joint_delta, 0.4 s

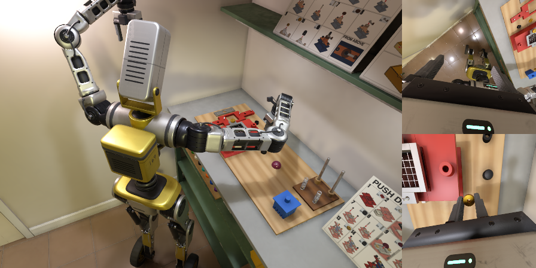R joints 70 64 -68 69 93 -81 -54, 510 -444 127, 15 21 -97, 83 -56 1, 24. L joints 168 25 -135 71 151 -115 31, 343 212 567, 0 0 -100, 0 -100 0, 110. Torso joints 476. Base. Camera -580 -469 987, 70 27 -66, 36 -93 0

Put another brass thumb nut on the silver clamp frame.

R497504515567530408228476 B500500500
